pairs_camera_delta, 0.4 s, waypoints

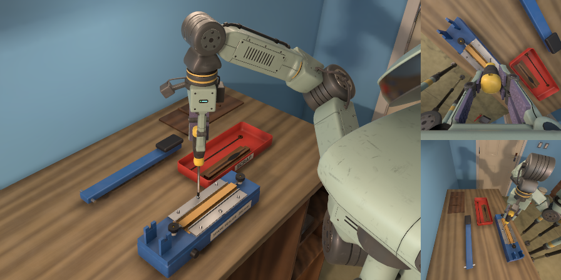R -24 -4 961, -4 82 58, -12 -58 81, 31. Base. Camera 793, 4 -82 -57

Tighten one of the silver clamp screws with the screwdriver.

position x=+1 y=+4 z=+3 rotation rx=-1.2 ry=+20.8 rz=+14.4 grip=-9 | base forward=+0 left=+0 turn_left=+0.0
